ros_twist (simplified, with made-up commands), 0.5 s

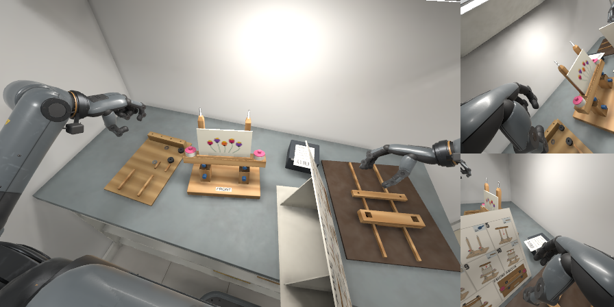R 569 -291 209, -33 33 -89, 79 61 -7, 56, tips 17 10 124, 27 83 125, 6 83 125, -16 83 121. L 471 431 299, 25 -8 -96, -91 32 -26, 19, tips 17 -21 108, 26 -71 109, 6 -43 74, -13 -40 67. Base. Head 17 49. Camera 125 23 684, 63 19 -76, 29 -96 0

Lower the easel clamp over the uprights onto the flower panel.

right_twist: {linear: {x: -0.030, y: -0.180, z: -0.188}, angular: {x: -0.59, y: -0.35, z: -0.58}}
right_gripper: {position: 0.056}
right_thumb: {thumb_x: 0.000, thumb_y: 0.000, thumb_z: 0.000}
right_index: {index_x: 0.000, index_y: 0.000, index_z: 0.000}
right_middle: {middle_x: 0.000, middle_y: 0.000, middle_z: 0.000}
right_ring: {ring_x: 0.000, ring_y: 0.000, ring_z: 0.000}
left_twist: {linear: {x: 0.000, y: 0.000, z: 0.000}, angular: {x: 0.00, y: 0.00, z: 0.00}}
left_gripper: {position: 0.019}
left_thumb: {thumb_x: 0.000, thumb_y: 0.000, thumb_z: 0.000}
left_index: {index_x: 0.000, index_y: 0.000, index_z: 0.000}
left_middle: {middle_x: 0.000, middle_y: 0.000, middle_z: 0.000}
left_ring: {ring_x: 0.000, ring_y: 0.000, ring_z: 0.000}
cmd_vel: {linear: {x: 0.000, y: 0.000}, angular: {z: 0.000}}
head: {pan: 0.00, tilt: 0.00}
